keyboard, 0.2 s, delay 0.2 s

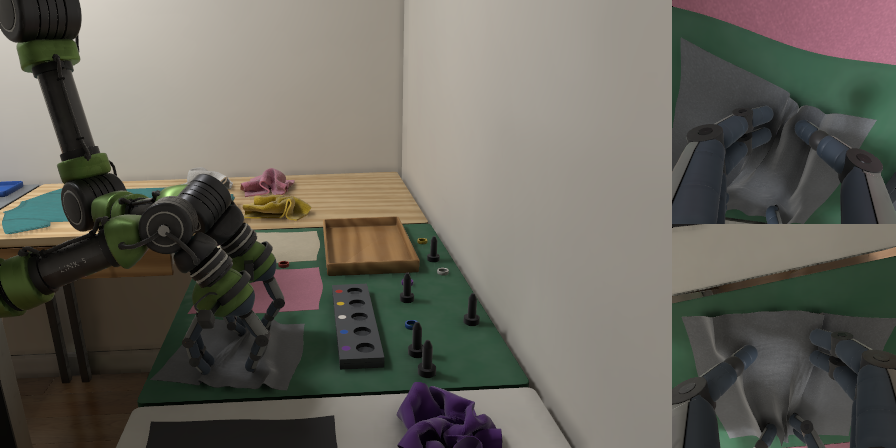R -178 485 759, -3 100 0, -100 -3 5, 50, tips 0 -35 146, 12 33 147, -12 32 146. L -159 491 888, -2 100 0, 99 2 14, 21, tips 0 19 145, 12 -19 147, -12 -19 146. Base. Camera 509, -1 33 94, 100 2 0

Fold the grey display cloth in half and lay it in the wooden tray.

R> f2 x1
